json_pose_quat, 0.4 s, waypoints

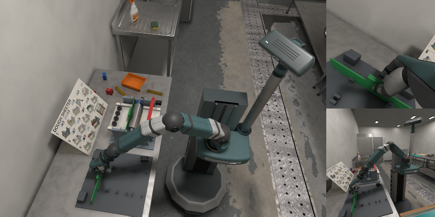R 306 -653 80, 26 3 -97, -2 -100 -4, 1, tips 15 34 124, 17 57 125, 7 45 63. Base. Camera 690 -249 1305, -59 -7 -80, -14 99 2
{"arm": {"position": [0.306, -0.653, 0.080], "rotation": [0.017, -0.991, 0.015, -0.130], "gripper": 0.001, "thumb": [0.015, 0.034, 0.124], "index": [0.017, 0.057, 0.125], "middle": [0.007, 0.045, 0.063]}, "base": [0.000, 0.000, 0.000]}

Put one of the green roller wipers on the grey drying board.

{"arm": {"position": [0.306, -0.653, 0.076], "rotation": [0.019, -0.991, 0.013, -0.128], "gripper": 0.000, "thumb": [0.016, 0.043, 0.121], "index": [0.018, 0.047, 0.122]}}
